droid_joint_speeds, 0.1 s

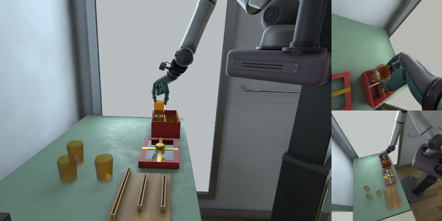R joints 11 58 25 116 27 -33 -37, 512 102 980, 0 3 -100, 100 9 1, 32, tips 15 15 124, 15 79 125, 6 45 62, -10 42 56, -22 42 51. Torso joints 910. Base. Camera -215 745 1210, 70 -66 -28, -68 -73 3

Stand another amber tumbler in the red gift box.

[0.02, 0.36, -0.03, -0.17, -0.22, -0.14, 0.05, 0.82, 0.000, 0.000, 0.000, 0.000, 0.000, 0.000, 0.000, 0.000, 0.000, 0.000, 0.000, 0.000, 0.000, 0.000, 0.000, 0.000, 0.000, 0.000, 0.00]
